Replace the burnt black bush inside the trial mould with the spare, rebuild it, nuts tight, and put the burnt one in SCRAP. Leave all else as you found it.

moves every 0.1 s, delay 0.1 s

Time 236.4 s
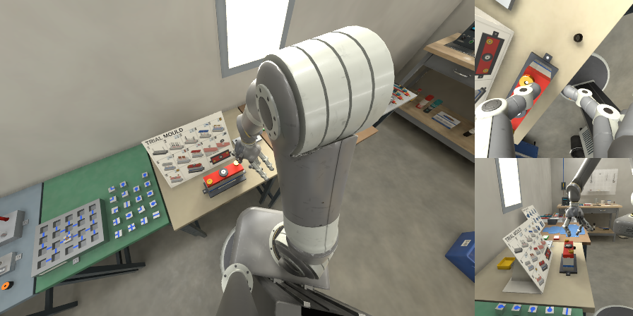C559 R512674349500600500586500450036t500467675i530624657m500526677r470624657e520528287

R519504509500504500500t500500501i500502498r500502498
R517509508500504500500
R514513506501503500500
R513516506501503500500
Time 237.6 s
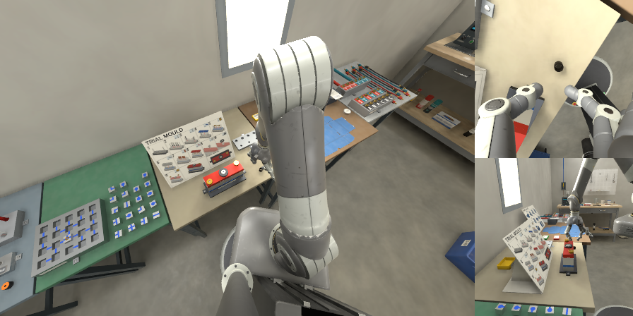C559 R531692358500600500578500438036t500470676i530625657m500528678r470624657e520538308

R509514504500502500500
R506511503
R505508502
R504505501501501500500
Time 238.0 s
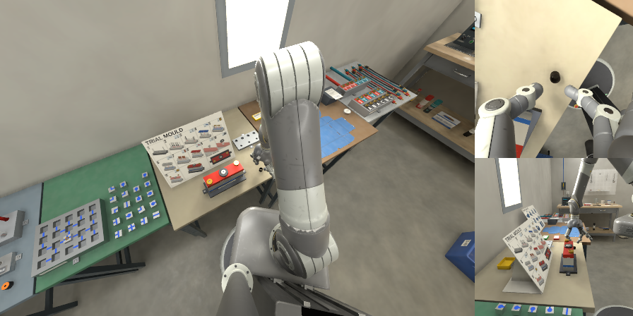C559 R534698360500600500577500436036t500470676i530625657m500528678r470624657e521542315

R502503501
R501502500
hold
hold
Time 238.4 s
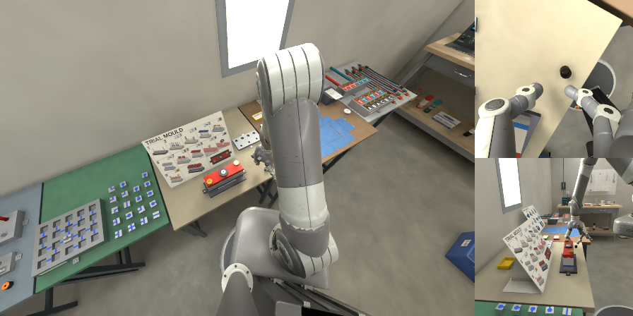C559 R535700360500600500576501435036t500470676i530625657m500528678r470624657e522543317

R505501500500502499500
R511502500500504499500
R520504501500507500500
R528506501500510500500
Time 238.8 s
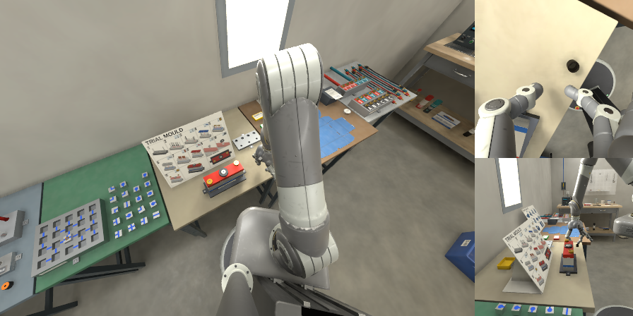C559 R538701360501600500574500433036t500470676i530625657m500528678r470624657e523544317

R527510501500509500500
R521514501500507500500
R511514500500504500500
R503512500
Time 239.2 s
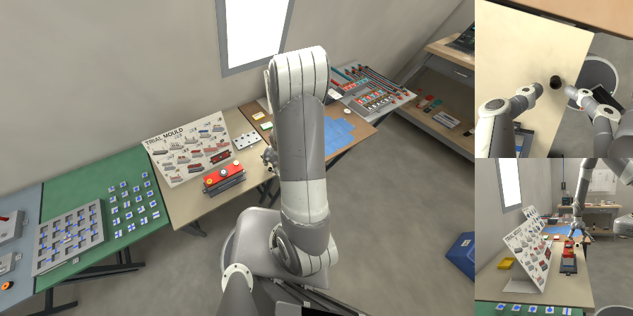C559 R549705361500600500565500424036t500470676i530625657m500528678r470624657e529547323

R500507499
R500502500
hold
Rt500504500m500496500
Rt500512500m500488500
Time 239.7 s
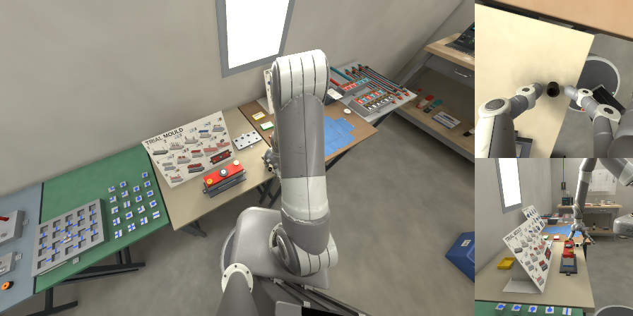C559 R550709361500600500564500423036t500470676i530625657m500528678r470624657e530549325

Rt500503499i500499501m500495499r500499501
Rt500502500i500501500m500498500r500500499
Rt500502500m500499500
Rt500504499i500498501m500495499r500499501
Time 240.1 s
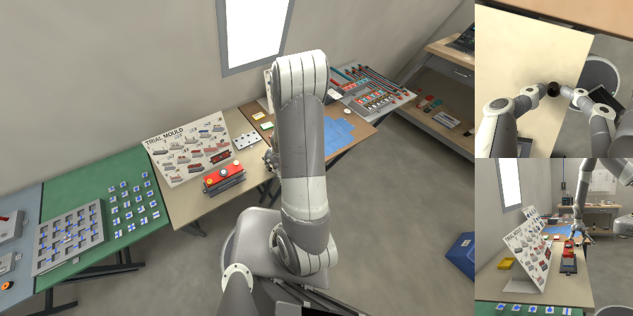C559 R550709361500600500564500423023t500475676i530625657m500522678r470624658e530549325

Rt500503500i500499501m500497500r500501499
Rt500501500m500499500
Rt500503499i500502498m500496499r500499501
Rt500506498i500498502m500491497r500496504
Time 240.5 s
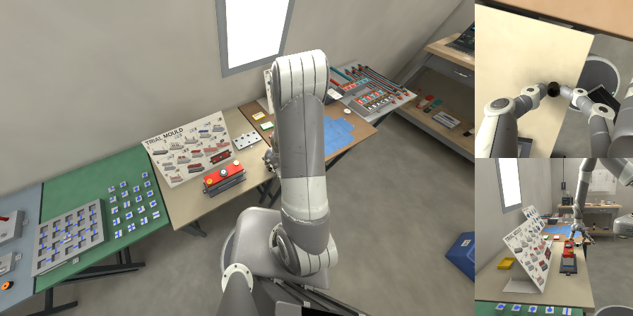C559 R550709361500600500564500423020t500477676i530622659m500520678r470624657e530549325

Rt500507498i500492507m500489496r500493506
Rr500492506
Rt500507498i500492506m500489496r500492506
Ri500492506r500492506
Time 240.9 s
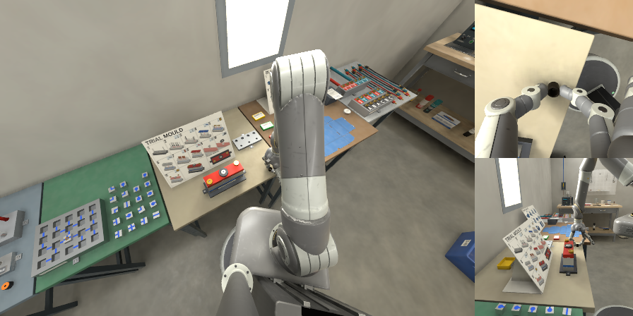C559 R550709361500600500564500423017t500478675i530618663m500519677r470618662e530549325

Ri500493505r500492505
R500499500i500492505r500492505
R500492500i500495503r500492505
R499482502i500496502r500492505
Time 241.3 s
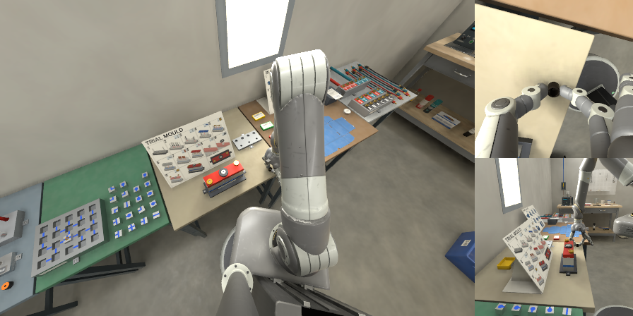C559 R550709361500600500564500423017t500479675i530609669m500519677r470609669e530549325

R494472510500496500500i500495503r500492505
R488465520500491500500r500491504
R484463528499488500500i500495503r500493503
R482463531499487500500
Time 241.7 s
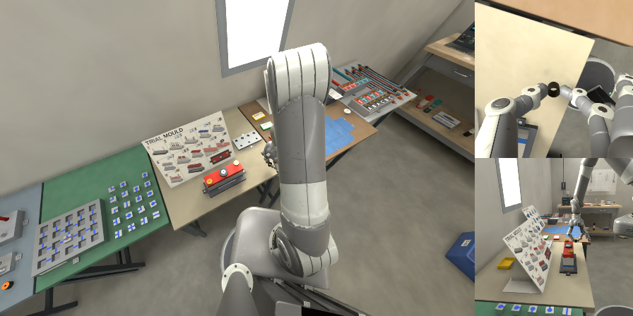C559 R547697365500600501569500428017t500479675i530603673m500519677r470599674e526543318

R482463532500486500500
R482463532500486500500
R482464532500486500500
R481464532500486500500
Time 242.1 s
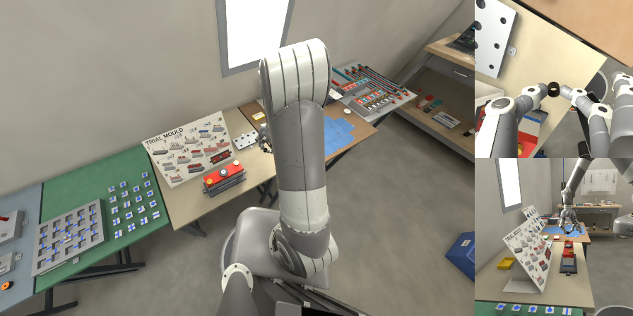C559 R539680379500600500583500444017t500479675i530600674m500519677r470595676e523540312

R481463532500487500500
R482463532500487500500
R482464532500486501500
R482464532500486501500
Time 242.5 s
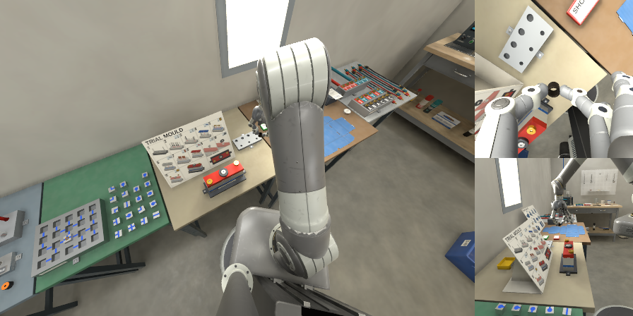C559 R530663394501600500593499463017t500479675i530600675m500519677r470595676e522540312

R482464532500487500500
R482464531500487500500
R482466530500487500500
R484468528500488501500
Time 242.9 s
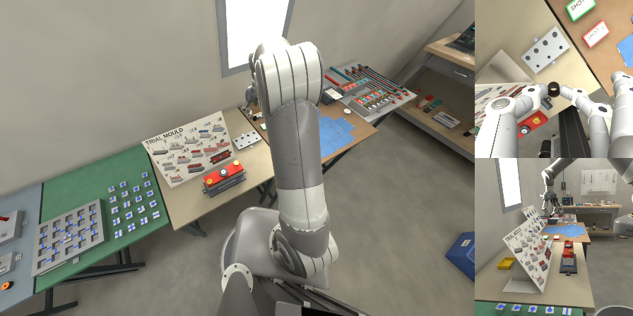C559 R522647408501600500599499483017t500479675i530600675m500519677r470595676e521543316

R489477521500491501500
R493486512500494500500
R497494505
hold
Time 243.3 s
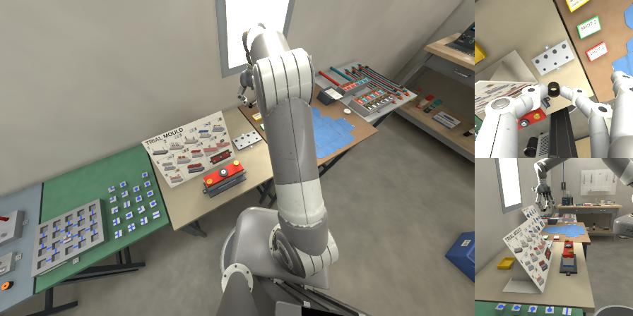C559 R516636417501600499600499498017t500479675i530600675m500519677r470595676e521547321

R501500500
hold
B501500501
B503500508
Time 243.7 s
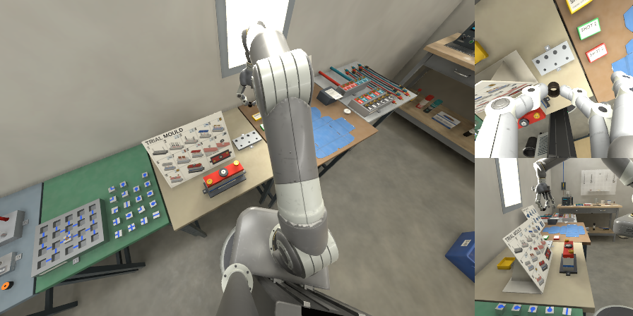C559 R516636418500600500600500498017t500479675i530600675m500519677r470595676e521547321

B509500521
R499500500 B515501538
R498501501 B520501555
B524502566
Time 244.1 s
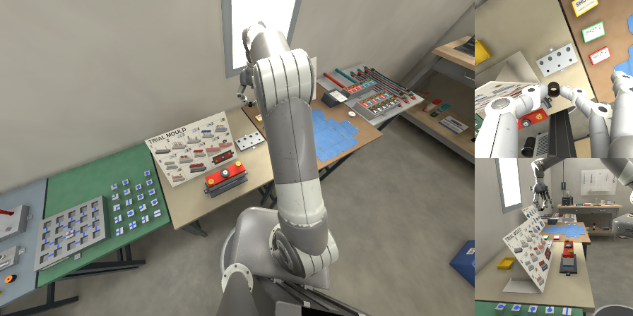C559 R516635418500600500600500498017t500479675i530600675m500519677r470595676e521547321

R498500500 B527502576
B529503582
B530503583
B529503579
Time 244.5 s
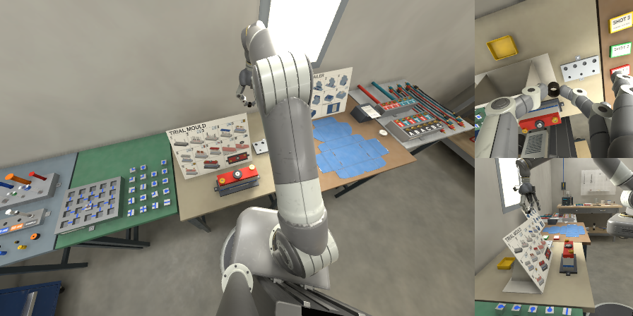C559 R515636418500600500600500498017t500479675i530600675m500519677r470595676e521547321

B527503573
R501499499 B524503564
B520503551
B514502536
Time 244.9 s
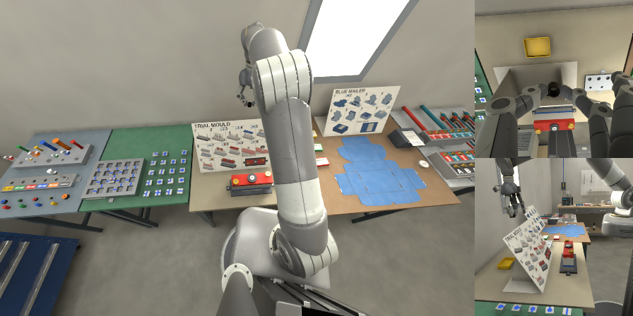C559 R515636417501600500600499498017t500479675i530600675m500519677r470595676e521547321

R502499499 B508502519
R503499499
R503499500
R502500500
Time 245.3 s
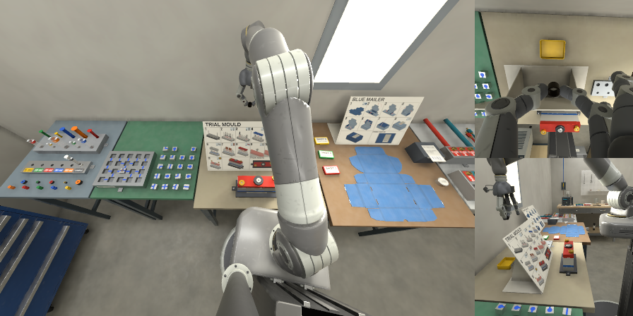C559 R516636417501600500600499498017t500479675i530600675m500519677r470595676e521547321

hold
hold
hold
R500506501 B500500500
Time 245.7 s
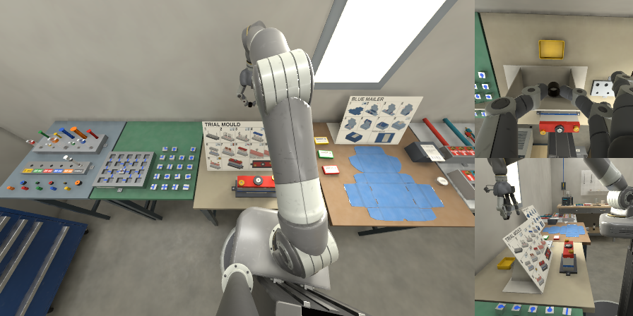C559 R516636418500600500600500498017t500479675i530600675m500519677r470595676e521547321

R500515502
R499527504
R498537506
R498543507
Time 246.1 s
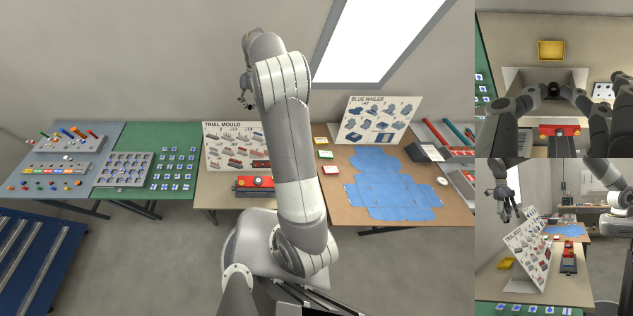C559 R516642419501600500600499498017t500479675i530600675m500519677r470595676e521550323

R498545508501499500500
R498545508
R498545507
R499545507
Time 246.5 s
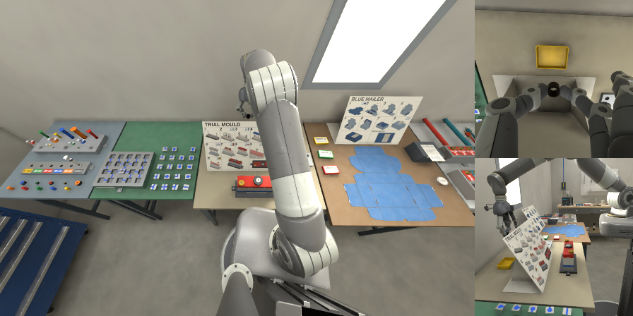C559 R515663422501600500600499499017t500479675i530600675m500519677r470595676e519558330

R499545507500499501500
R498543507
R498540507
R498529505
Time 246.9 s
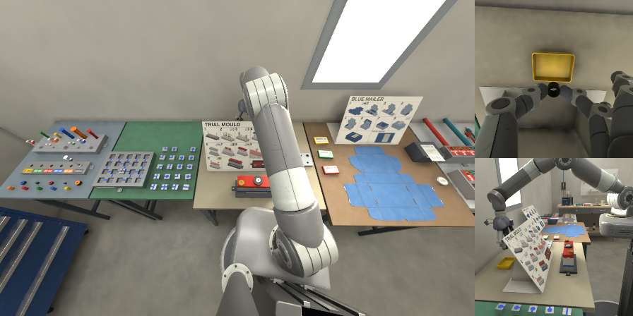C559 R514683425500600499600500500017t500479675i530600675m500519677r470595676e518569338

R499518503
R500507501
R501502500501500500500
R500499500
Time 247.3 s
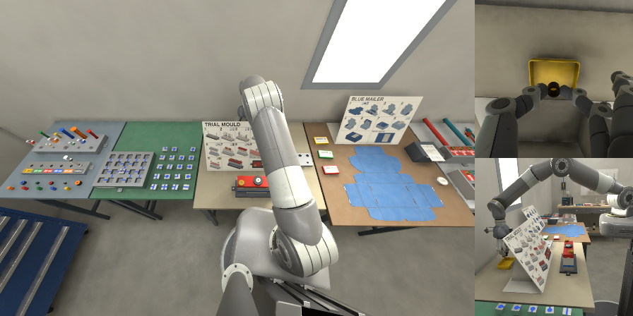C559 R514692427500600499600500500017t500479675i530600675m500519677r470595676e517575341

hold
hold
hold
R501507499
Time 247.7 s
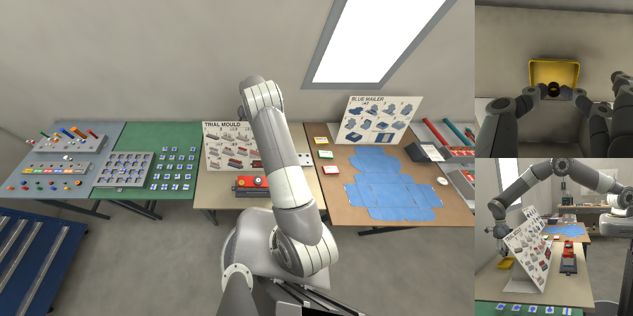C559 R514692427500600500600500500017t500479675i530600675m500519677r470595676e517575341

R500514499
R500519499500499500500
R500520500
R501520500
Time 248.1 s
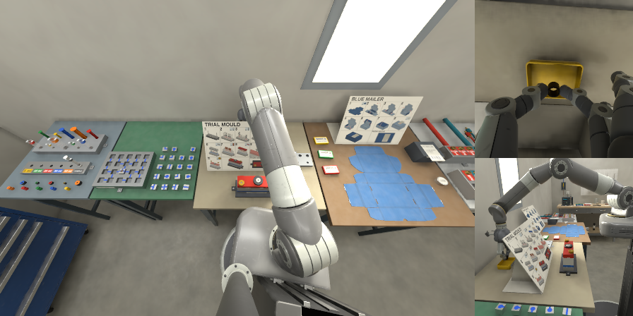C559 R514699427500600500600500501017t500479675i530600675m500519677r470595676e517577342

R500518500
R500515500
R500512500t500505498m500492497
R500506500t500502499m500497499
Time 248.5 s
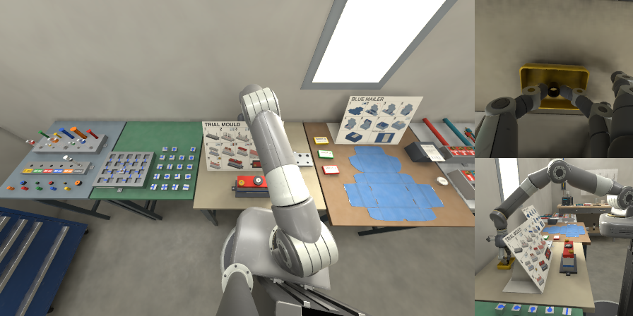C559 R514706427500600500600500501017t500479675i530600675m500519677r470595676e517582344

Rt500499500m500501500
Rt500498500m500502500
R500500500t500497500m500503500
Rt500496500m500504500
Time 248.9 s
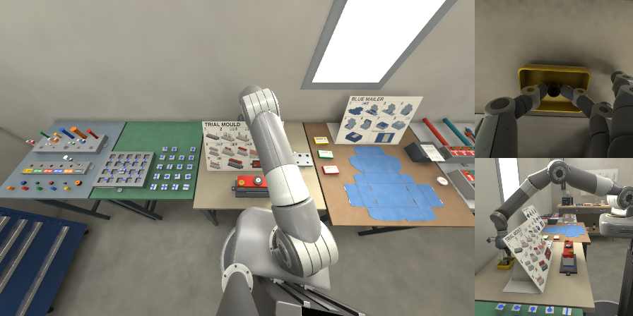C559 R514708427500600500600500501020t500477675i530600675m500521678r470595676e517583344

Rm500503500
Rt500497500i500512493m500503500r500514493
Ri500518488r500517491
Ri500517488r500517490
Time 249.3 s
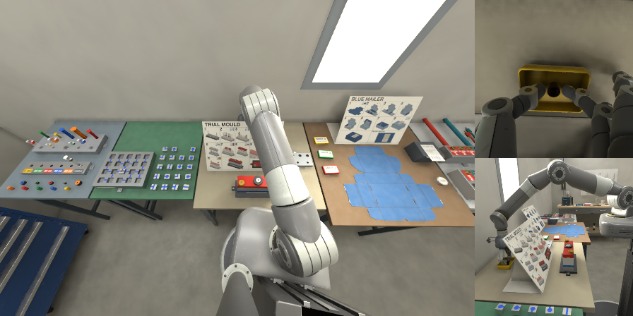C559 R514708427500600500600500501027t500474676i530606672m500524678r470602673e517584344

Ri500510492r500516489
Ri500509492m500501500r500513490
Ri500508493
R500498500t500499500i500508493r500505496
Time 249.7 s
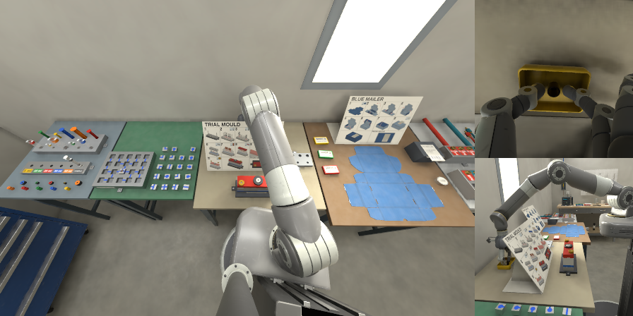C559 R514708427500600500600500501029t500473676i530616664m500525678r470621660e517584344

R500492500
R500483500i500507494
R500474499i500506494
R501467498i500503497
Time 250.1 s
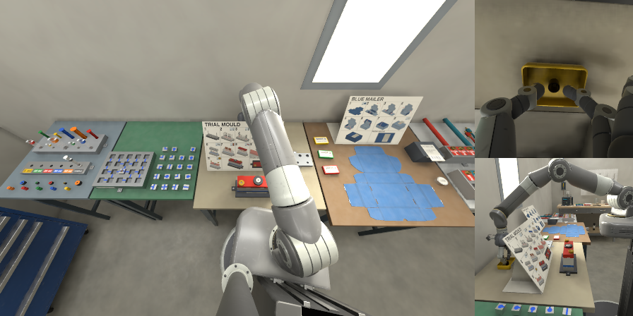C559 R514702427500600500600500501030t500472676i530620661m500526678r470624657e517581343

R502465493i500505496r500500499
R502464489t500495500i500503497m500505500
R503464485t500490500i500503497m500510500r500501499
R503465483i500505496
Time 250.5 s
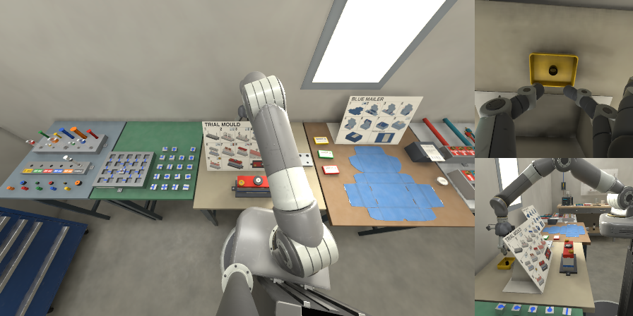C559 R514687423500600501600500500034t500470676i530620661m500528678r470623658e517570338

R502474487i500503497
R501484492i500503497
R501494497i500505496
Ri500505496
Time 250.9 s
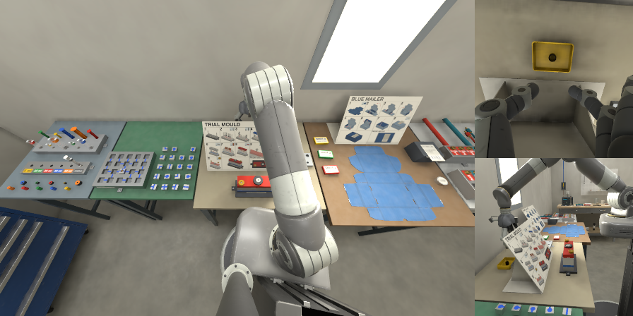C559 R515676418500600501600500501050t500463676i530618663m500535678r470625657e518560331

Ri500505496
R500500500i500505496
hold
hold
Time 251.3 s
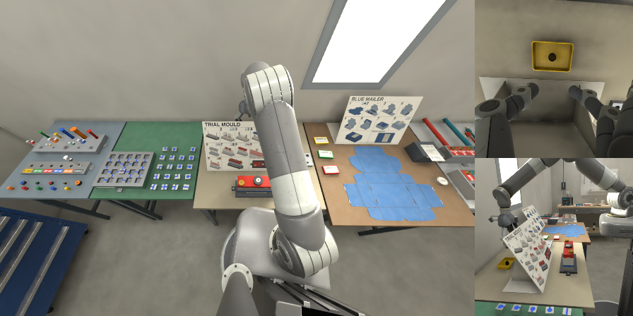C559 R515676418500600500600500501050t500462676i530623658m500535678r470625657e518560331

hold
hold
hold
hold
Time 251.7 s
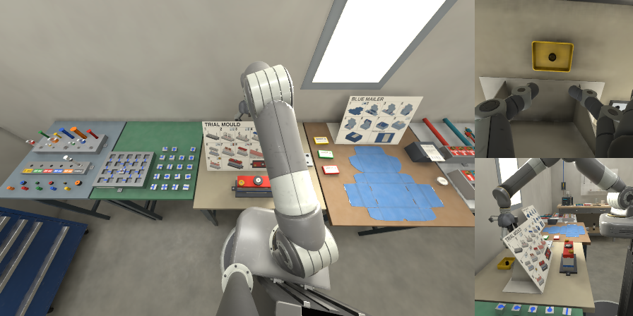C559 R515676418500600500600500501050t500462676i530625657m500535678r470625657e518560331

hold
hold
hold
hold
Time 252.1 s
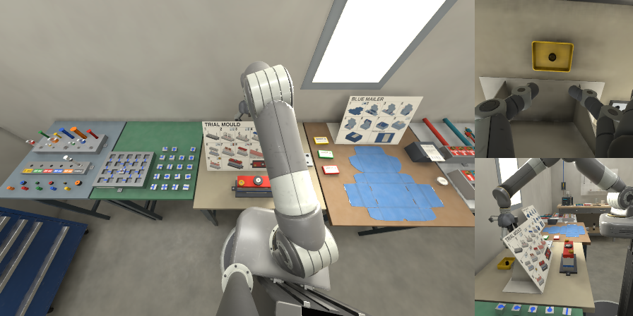C559 R515676418500600500600500501050t500462676i530625657m500535678r470625657e518560331

done
